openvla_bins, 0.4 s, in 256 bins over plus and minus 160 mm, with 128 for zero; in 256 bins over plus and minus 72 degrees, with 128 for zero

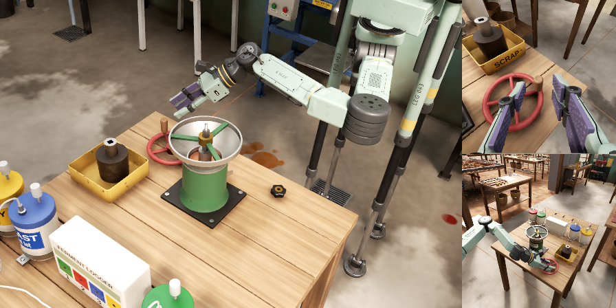R -144 -131 1345, -82 51 26, -17 -66 74, 42. Base. Camera 902, 6 -75 -66

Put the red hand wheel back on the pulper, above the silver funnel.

123 136 133 128 128 128 89 128 128 128
